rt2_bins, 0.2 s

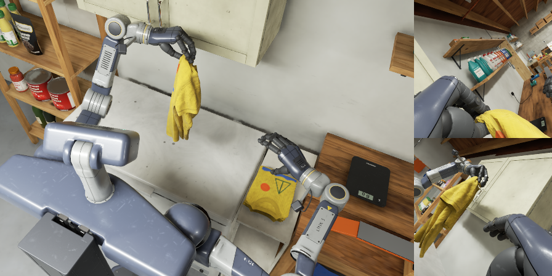R 430 -321 382, 33 69 -64, 27 58 77, 96, tips 15 -12 123, 21 106 124, 4 107 125, -13 107 122, -28 104 102. L 518 15 577, 18 -68 -71, -21 68 -70, 0, tips 13 -39 125, 23 -51 126, 3 -53 127, -12 -48 122, -28 -49 109. Base. Camera -224 -374 1211, 59 24 -77, 44 -90 5

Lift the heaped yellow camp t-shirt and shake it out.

0 128 128 128 128 128 128 0 128 128 128 128 128 128 128 128 128 128 128 128 128 128 128 126 133 129 125 126 102 255 128 128 128 128 128 128 128 128 128 128 128 128 128 128 128 128 128 128
